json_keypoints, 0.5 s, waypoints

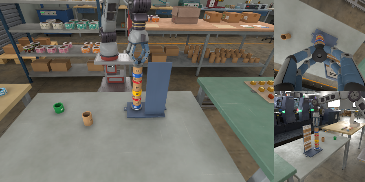R 901 218 1061, 0 -1 -100, -42 91 -1, 20, tips 19 -17 145, 18 19 145, -18 17 145, -18 -17 145. Base. Camera 1618 168 1368, -82 6 -57, 5 100 2
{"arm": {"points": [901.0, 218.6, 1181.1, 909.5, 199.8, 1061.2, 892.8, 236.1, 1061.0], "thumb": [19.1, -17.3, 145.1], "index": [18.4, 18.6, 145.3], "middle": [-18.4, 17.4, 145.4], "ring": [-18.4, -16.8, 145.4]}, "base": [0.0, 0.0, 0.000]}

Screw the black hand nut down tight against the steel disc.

{"arm": {"points": [900.9, 219.5, 1181.8, 894.5, 208.8, 1061.9, 908.3, 229.1, 1061.8], "thumb": [18.1, 7.6, 132.1], "index": [19.4, -18.1, 124.7], "middle": [-17.4, -18.9, 124.3], "ring": [-17.4, 20.5, 123.4]}, "base": [0.0, 0.1, 0.000]}
